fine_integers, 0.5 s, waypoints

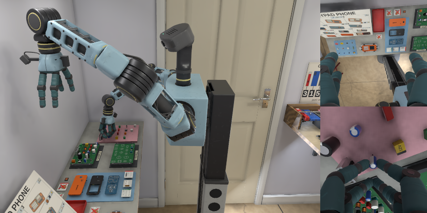R 493 -298 34, 8 18 -98, -93 37 0, 8, tips 18 -13 131, 19 11 131, -19 4 131, -19 -7 131. L 455 296 534, 0 0 -100, 0 -100 0, 112, tips 19 66 131, 19 -66 131, -19 -66 131, -19 66 131. Base. Camera 103 998 813, 4 -91 -41, -100 -5 0
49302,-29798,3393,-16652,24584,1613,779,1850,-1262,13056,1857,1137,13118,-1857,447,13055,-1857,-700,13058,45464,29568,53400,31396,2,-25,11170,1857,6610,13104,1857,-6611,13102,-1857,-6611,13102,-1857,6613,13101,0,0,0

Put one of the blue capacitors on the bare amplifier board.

43472,-22672,6362,-16657,24580,1633,0,1850,-565,12820,1857,3,12650,-1857,-527,12562,-1857,193,12633,45440,29582,53402,31389,4,0,11170,1857,6610,13104,1857,-6611,13102,-1857,-6611,13102,-1857,6613,13101,-8,5,1
